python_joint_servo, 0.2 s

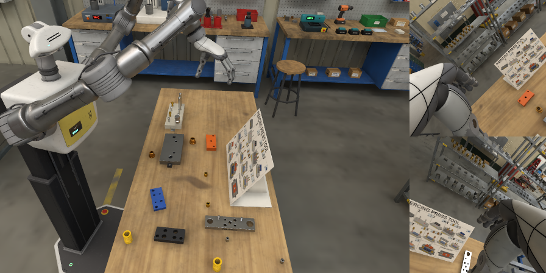R joints 121 23 -68 50 -100 92 -127, 658 129 573, 0 0 -100, 100 0 0, 104, tips 9 -10 133, 25 112 135, 7 113 135, -11 113 131. L joints -48 102 101 106 107 -101 25, 385 542 616, 0 0 -100, -100 0 0, 104, tips 9 10 133, 25 -112 135, 7 -113 135, -11 -113 131. Torso joints 833. Base. Camera 837 -776 1031, -17 76 -63, 97 25 3
right.servo_j([2.104, 0.396, -1.183, 0.881, -1.741, 1.606, -2.213])
right.gripper.move(0.104)
right.move_thumb(0.009, -0.010, 0.133)
right.move_index(0.025, 0.112, 0.135)
right.move_middle(0.007, 0.113, 0.135)
right.move_ring(-0.011, 0.113, 0.131)
left.servo_j([-0.842, 1.787, 1.762, 1.846, 1.872, -1.760, 0.433])
left.gripper.move(0.104)
left.move_thumb(0.009, 0.010, 0.133)
left.move_index(0.025, -0.112, 0.135)
left.move_middle(0.007, -0.113, 0.135)
left.move_ring(-0.011, -0.113, 0.131)
torso.move(0.833)
base.move(0.000, 0.000, 0.000)

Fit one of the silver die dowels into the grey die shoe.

right.servo_j([2.107, 0.388, -1.184, 0.871, -1.742, 1.605, -2.215])
left.servo_j([-0.844, 1.785, 1.759, 1.841, 1.871, -1.758, 0.426])
base.move(-0.017, -0.056, -0.015)
